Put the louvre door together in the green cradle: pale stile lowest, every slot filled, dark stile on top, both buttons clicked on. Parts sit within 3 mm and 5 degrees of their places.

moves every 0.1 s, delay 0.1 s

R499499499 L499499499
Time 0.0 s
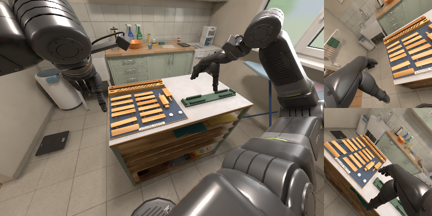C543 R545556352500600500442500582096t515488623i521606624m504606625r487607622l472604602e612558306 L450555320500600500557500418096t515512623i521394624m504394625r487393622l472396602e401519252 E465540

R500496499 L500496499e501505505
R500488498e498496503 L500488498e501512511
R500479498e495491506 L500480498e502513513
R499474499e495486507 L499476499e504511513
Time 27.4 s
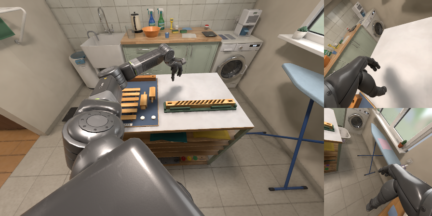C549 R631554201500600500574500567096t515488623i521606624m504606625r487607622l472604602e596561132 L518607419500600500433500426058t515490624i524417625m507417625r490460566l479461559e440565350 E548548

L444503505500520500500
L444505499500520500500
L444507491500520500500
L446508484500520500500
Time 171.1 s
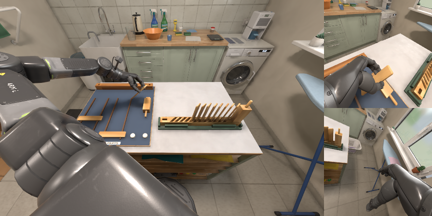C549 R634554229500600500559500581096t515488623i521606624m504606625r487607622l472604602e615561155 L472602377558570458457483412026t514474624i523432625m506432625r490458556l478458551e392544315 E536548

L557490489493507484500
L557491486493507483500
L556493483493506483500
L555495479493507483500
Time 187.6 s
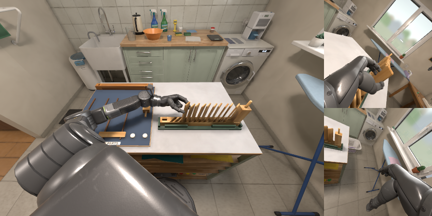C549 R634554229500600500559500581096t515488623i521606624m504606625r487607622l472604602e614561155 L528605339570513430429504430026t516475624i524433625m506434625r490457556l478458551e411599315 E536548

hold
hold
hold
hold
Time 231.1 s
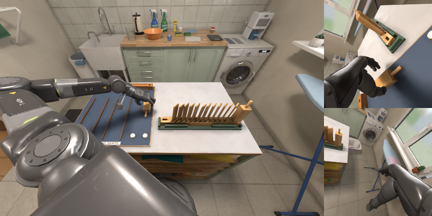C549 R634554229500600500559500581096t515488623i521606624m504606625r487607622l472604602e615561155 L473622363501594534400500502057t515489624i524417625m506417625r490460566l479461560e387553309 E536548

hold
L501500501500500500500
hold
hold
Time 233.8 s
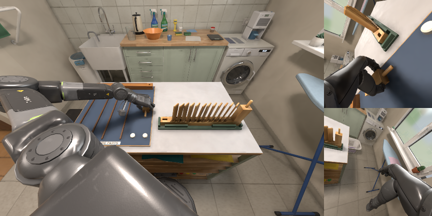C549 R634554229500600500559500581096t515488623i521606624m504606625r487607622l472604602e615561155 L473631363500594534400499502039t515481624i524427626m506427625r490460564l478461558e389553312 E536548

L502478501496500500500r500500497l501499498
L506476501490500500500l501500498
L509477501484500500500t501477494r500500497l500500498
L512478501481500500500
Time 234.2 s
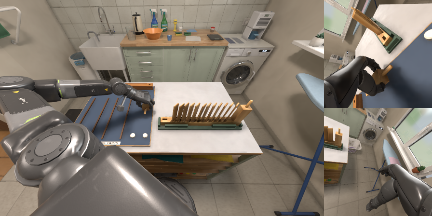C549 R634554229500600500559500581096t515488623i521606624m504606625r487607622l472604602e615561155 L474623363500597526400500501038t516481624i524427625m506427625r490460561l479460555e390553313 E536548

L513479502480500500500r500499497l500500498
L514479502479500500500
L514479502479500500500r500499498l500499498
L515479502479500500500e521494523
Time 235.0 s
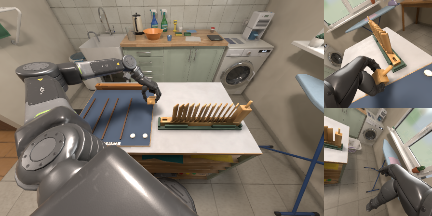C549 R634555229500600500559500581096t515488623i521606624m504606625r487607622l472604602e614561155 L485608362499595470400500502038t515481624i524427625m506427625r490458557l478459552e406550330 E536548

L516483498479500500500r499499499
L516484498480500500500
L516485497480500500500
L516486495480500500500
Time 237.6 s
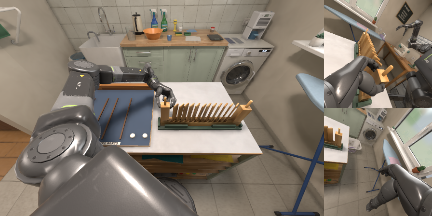C549 R634554229500600500559500581096t515488623i521606624m504606625r487607622l472604602e614561155 L502601341498534406400499501038t515481624i524427625m506427625r490457556l478458551e425558341 E536548

L500509500
hold
hold
hold
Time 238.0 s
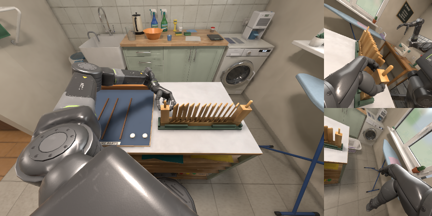C549 R634554229500600500559500581096t515488623i521606624m504606625r487607622l472604602e614561155 L502604341498534406400499501038t515481624i524427625m506427625r490457556l478458551e426559341 E536548

L499500500t500484497i499509498m500508498
L499501500t500496500i500502500m500502500
Lt500501500i500499500m500499500
Lt500501500i500498500m500499500
Lt500501500i500498500m500498500
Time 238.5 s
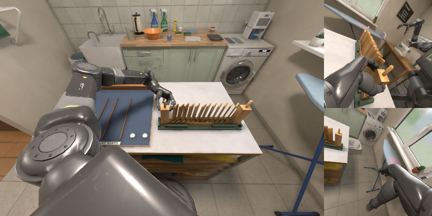C549 R634554229500600500559500581096t515488623i521606624m504606625r487607622l472604602e614561155 L502605341499535406400499501042t515483624i524426626m506426625r490457556l478458551e426559341 E536548

L500500500t500502500i500498500m500498500
Lt500505500i500495500m500495500r500501502l500501501
L500499502t500503500r501503503l500502504
L500496509r500502506l500501503
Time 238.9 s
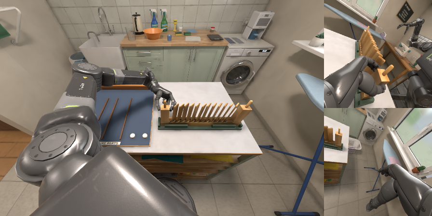C549 R634554229500600500559500581096t515488623i521606624m504606625r487607622l472604602e614561155 L502605341498535406400499501049t515486624i524422626m506422625r490458557l478459552e426559341 E536548

L500491516r500501504l501501505
L501480522502499499500r500500503l501501504
L502468523503497499500r500500502l501501504
L502457521505495498500r500500502
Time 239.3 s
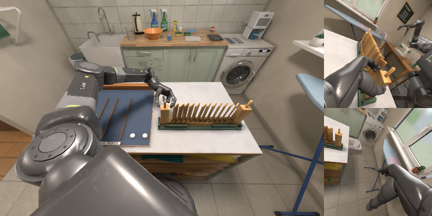C549 R634554229500600500559500581096t515488623i521606624m504606625r487607622l472604602e614561155 L503600347500536407400499500051t515487624i524420626m506420625r490460562l478461558e428557342 E536548

L500451515506493497500r500500502
L499449509508492496500r500500502
L499448506508491495500r500500502
L500449505508491495500
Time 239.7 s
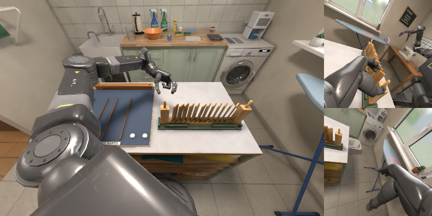C549 R634554229500600500559500581096t515488623i521606624m504606625r487607622l472604602e614561155 L503581353510544411401504491051t515487624i524420626m506420625r490460565l479461559e421550340 E536548

L501451505507492496500
L502461506505495498500
L503472505502497498500
L502486504
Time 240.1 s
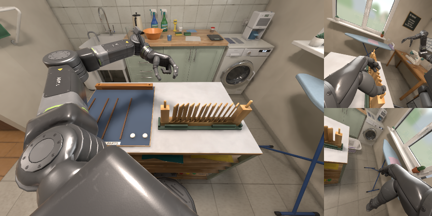C549 R634554229500600500559500581096t515488623i521606624m504606625r487607622l472604602e614561155 L504564355521551416402510482051t515487624i524420626m506420625r490460566l479461559e418546338 E536548

hold
L500499501500500500500
hold
hold
hold
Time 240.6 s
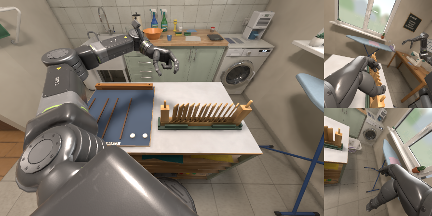C549 R634554229500600500559500581096t515488623i521606624m504606625r487607622l472604602e614561155 L505562356522551417402511481051t515487624i524420626m506420625r490460566l479461559e418545338 E536548

hold
L499500499
hold
hold
L500500500
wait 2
L501499501
L503497502501499498500e501496500
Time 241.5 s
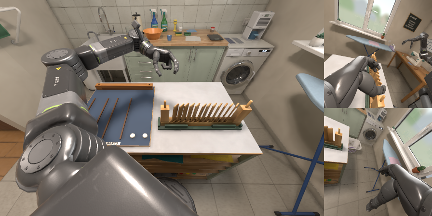C549 R634554229500600500559500581096t515488623i521606624m504606625r487607622l472604602e614561155 L505562356522551417402511481051t515487624i524420626m506420625r490460566l479461559e418546338 E536548

L506494504501497496500e501496500
L511491508502495493500e502497501
L516488512503493490500e504498502
L521482516504491487500
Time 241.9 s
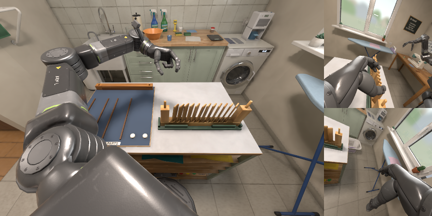C549 R634555229500600500559500581096t515488623i521606624m504606625r487607622l472604602e614561155 L507561357527551418404516478051t515487624i524420626m506420625r490460566l479461559e418545338 E536548

L525478520505488485500
L527475525505486483500e506498502
L527471530506483482500e506498503
L527468535506480482500e506497502
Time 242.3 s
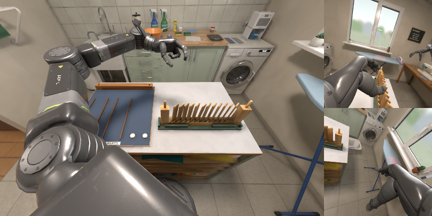C549 R634554229500600500559500581096t515488623i521606624m504606625r487607622l472604602e614561155 L519551367552547429415539464051t515487624i524420626m506420625r490460566l479461559e421543339 E536548

L526465541506476482500e507496503
L523465547506474483500e508497503
L519466552505471484500e508498503
L515469555503469487500e509496503
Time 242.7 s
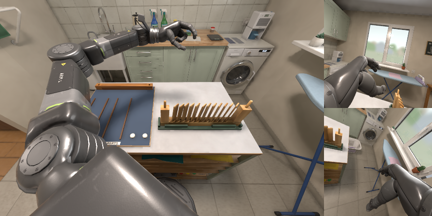C549 R634554229500600500559500581096t515488623i521606624m504606625r487607622l472604602e614561155 L529539382578538450438558447051t515487624i524420626m506420625r490460566l479461559e423542340 E536548

L509473558501467490500e509495503
L503480559499467494500e511496504
L498488558497467498500e511497504
L493498556494467502500e511498504
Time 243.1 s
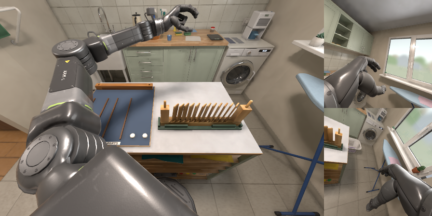C549 R634554229500600500559500581096t515488623i521606624m504606625r487607622l472604602e614561155 L534527409596526494477566428051t515487624i524420626m506420625r490460566l479461559e429540342 E536548

L490506551491468506500
L487517544488471510500e511497503
L486523535486474513500e511497503
L485529526483478516500e511498503
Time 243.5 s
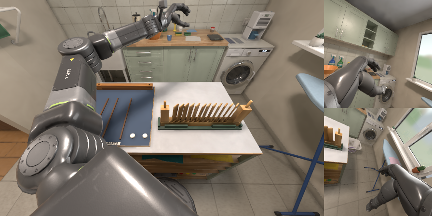C549 R634554229500600500559500581096t515488623i521606624m504606625r487607622l472604602e614561155 L530531430588537528504555416051t515487624i524420626m506420625r490460566l479461559e433538343 E536548

L487534515481483517500e510497502
L487538507480487518500e511495502
L485537499479490518500e510494502
L481532494479491517500e507495501
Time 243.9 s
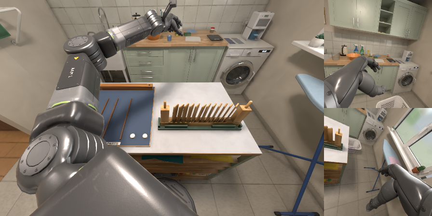C549 R634555229500600500559500581096t515488623i521606624m504606625r487607622l472604602e614561155 L524547436569564533513534407051t515487624i524420626m506420625r490460566l479461559e437537344 E536548

L477525491479493514500
L474522489480494512500
L474517486481495510500
L477514485482496509500
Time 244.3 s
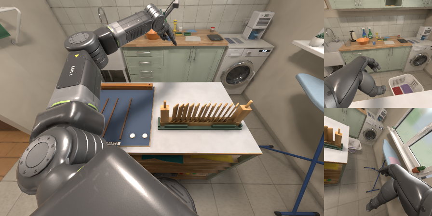C549 R634554229500600500559500581096t515488623i521606624m504606625r487607622l472604602e614561155 L514558431553583518518509402051t515487624i524420626m506420625r490460566l479461559e437536344 E536548

L481510485484498507500
L486507486487499506500e502492499
L489505488490500504500
L492503491493500503500
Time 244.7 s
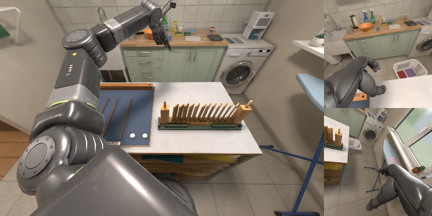C549 R634554229500600500559500581096t515488623i521606624m504606625r487607622l472604602e614561155 L507562425545589501521491403051t515487624i524420626m506420625r490460566l479461559e437533343 E536548

L495501494495500502500
hold
hold
hold
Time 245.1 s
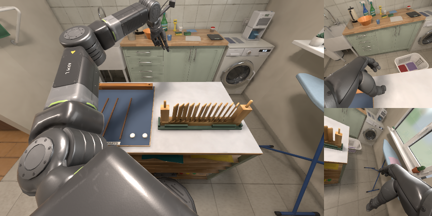C549 R634554229500600500559500581096t515488623i521606624m504606625r487607622l472604602e614561155 L505563423543590496521486403051t515487624i524420626m506420625r490460566l479461559e437533343 E536548

L488496500501501501500t500501500i500498500m500498500
L476495501501502503500
L460501501501503505500i500499500m500499500
L452512500502504506500
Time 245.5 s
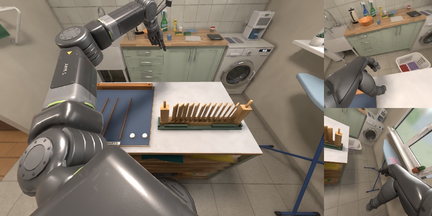C549 R634554229500600500559500581096t515488623i521606624m504606625r487607622l472604602e614561155 L497562423539592496519488403054t515487624i524419626m506419625r490460566l479461559e432533342 E536548

L448522500502504507500
L449528500502504507500
L451531500501505507500e470511488
L453533501501505508500
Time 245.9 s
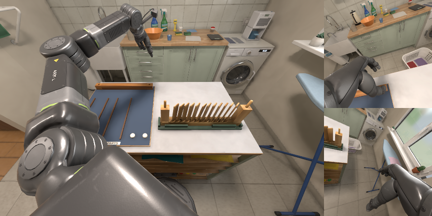C549 R634554229500600500559500581096t515488623i521606624m504606625r487607622l472604602e615561155 L477573423530595497515492401054t515487624i524419626m506419625r490460566l479461559e420539338 E536548

L454534501501504508500
L455536500502504508500
L455536500502504507500
L456537500502505507500
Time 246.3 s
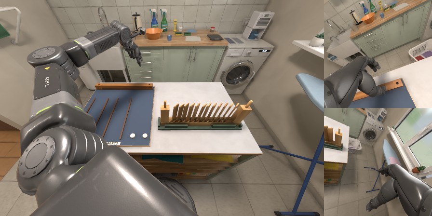C549 R634554229500600500559500581096t515488623i521606624m504606625r487607622l472604602e614561155 L458587423520598497509495401054t515487624i524419626m506419625r490460566l479461559e410544333 E536548

L457538500501504507500
L458538500501504507500
L459540500502504508500
L460541500502505508500
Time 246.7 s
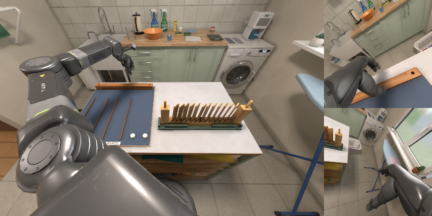C549 R634554229500600500559500581096t515488623i521606624m504606625r487607622l472604602e615561155 L441603424510600498503498400054t515487624i524419626m506419625r490460566l479461559e404549329 E536548

L461541500502504507500
L464540501502504506500
L472535500501503505500
L482527500
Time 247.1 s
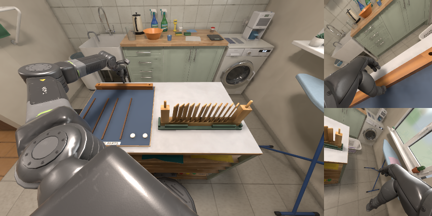C549 R634554229500600500559500581096t515488623i521606624m504606625r487607622l472604602e615561155 L426619424501600500498500400054t515487624i524419626m506419625r490460566l479461559e402552327 E536548

L491514500
L497505500
hold
L501499500
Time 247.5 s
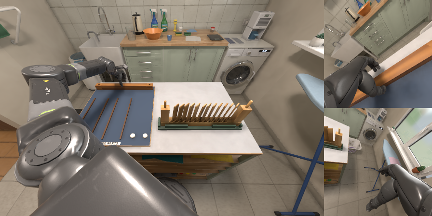C549 R634554229500600500559500581096t515488623i521606624m504606625r487607622l472604602e615561155 L424623424500600500497500400054t515487624i524419626m506419625r490460566l479461559e402553327 E536548

hold
L501502500
L502509500
L502514500
L502515500
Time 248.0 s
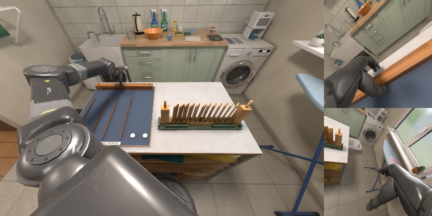C549 R634554229500600500559500581096t515488623i521606624m504606625r487607622l472604602e615561155 L424626424500600500497500400054t515487624i524419626m506419625r490460566l479461559e403554328 E536548

L501515500e505501505
L501514500e505500504
L501509500
hold
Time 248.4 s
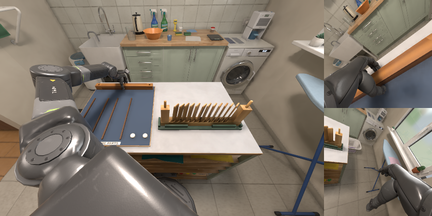C549 R634554229500600500559500581096t515488623i521606624m504606625r487607622l472604602e615561155 L424631424500600500497500400054t515487624i524419626m506419625r490460566l479461559e405554329 E536548

L500500500
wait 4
L501499500
hold
hold
Lt500495500i500505500m500505500
L501499500
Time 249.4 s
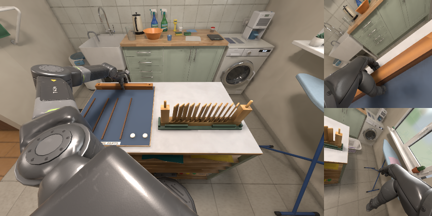C549 R634554229500600500559500581096t515488623i521606624m504606625r487607622l472604602e615561155 L424632424500600500498500400052t515487624i524420626m506420625r490460566l479461559e405554329 E536548

Lt500495500i500505500m500505500
Lt500496500i500505500m500505500
L501499500t500496500i500506500m500505500
Lt500496500i500506500m500505500
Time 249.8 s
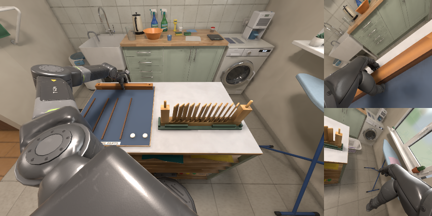C549 R634554229500600500559500581096t515488623i521606624m504606625r487607622l472604602e615561155 L424632424500600500498500400039t515481624i524427626m506427625r490460566l479461559e405554329 E536548

Lt500496500i500506500m500505500
Lt500496500i500501500m500505500
Lt500492499i499504499m500504499r500500499
Lt501482496i499508498m500507497r500500497l500499498
Lt502475493i498512497m500510496l501500497
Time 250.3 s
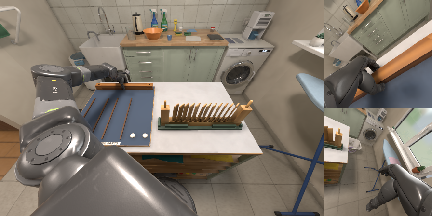C549 R634554229500600500559500581096t515488623i521606624m504606625r487607622l472604602e615561155 L424632424500600500498500400034t515479625i524430626m506430626r490460565l479461559e405554329 E536548

Li499512497r500500497l501499497
L500494500t502475493i499514497m500513496r500500497l501499498
L500484500l500500498
L506477509r500500497l500500498
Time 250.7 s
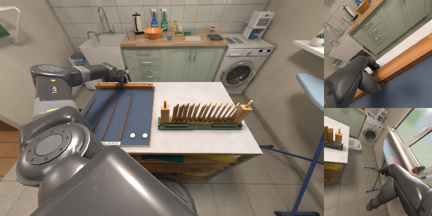C549 R634554229500600500559500581096t515488623i521606624m504606625r487607622l472604602e615561154 L424630423500600500498500400032t515478624i524431626m507430626r490460561l479460555e404554328 E536548

L515476523
L528476532r500499497l500499498
L539475532
L547473524
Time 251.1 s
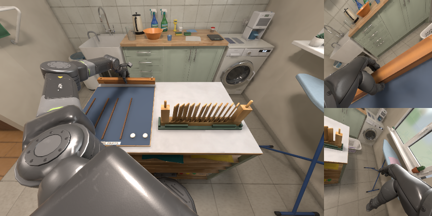C549 R634554229500600500559500581096t515488623i521606624m504606625r487607622l472604602e615561155 L433621434501600500497500400032t515478624i524431626m507430626r490459558l478459553e415553336 E536548

L551471514t503475493i498513496r500499498l500499498e529488516
L551471504
L552471496
L552473489m499512495r499498499
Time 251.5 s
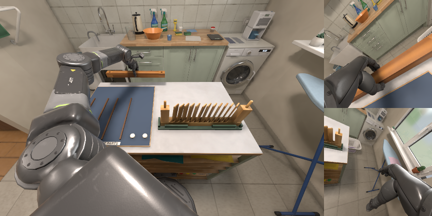C549 R634554229500600500559500581096t515488623i521606624m504606625r487607622l472604602e614561154 L453611437500600500498500400032t516478624i524431626m507431626r490459556l478458551e424548340 E536548

L552474485
L552475482e510485502
L552475479500499500500e511483502
L550476476e512485503
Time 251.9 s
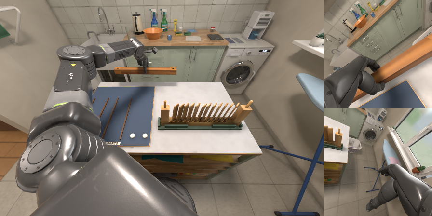C549 R634554229500600500559500581096t515488623i521606624m504606625r487607622l472604602e614561154 L474601430500600500498500400032t516478624i524431625m507431625r490457556l478458551e427543341 E536548

L548478473e511487502
L548478471e511487501
L547479469e513488502
L547480467e517487503
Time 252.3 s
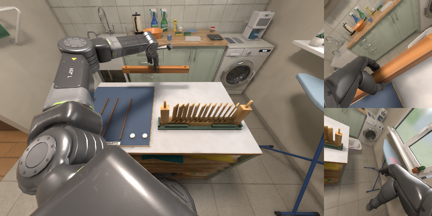C549 R634554229500600500559500581096t515488623i521606624m504606625r487607622l472604602e614561155 L493593419500600501499501400032t516478625i524431625m507431625r490457556l478458551e432538342 E536548

L545481466e519486503
L544482464e519486502
L543482463e520487502
L542484461e521487501
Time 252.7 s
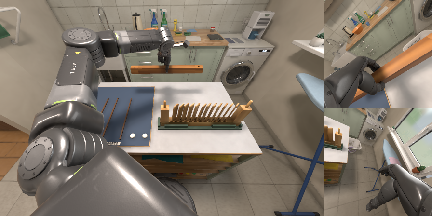C549 R634554229500600500559500581096t515488623i521606624m504606625r487607622l472604602e614561155 L511587405500600500499500400032t516478625i524431625m507431625r490457556l478458551e439533343 E536548

L541484460e523488501
L540485458e525487500
L539486457e526486499
L537488455e528486498
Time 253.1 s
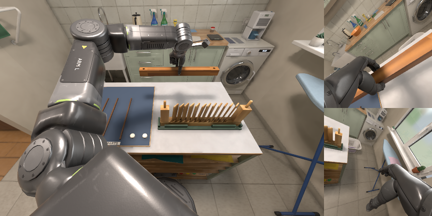C549 R634554229500600500559500581096t515488623i521606624m504606625r487607622l472604602e614561155 L527581389500600501499501400032t516478625i524431625m507431625r490457556l478458551e449527343 E536548

L535489453e527487497
L532492452e528490497
L531493451e529488495
L528495450
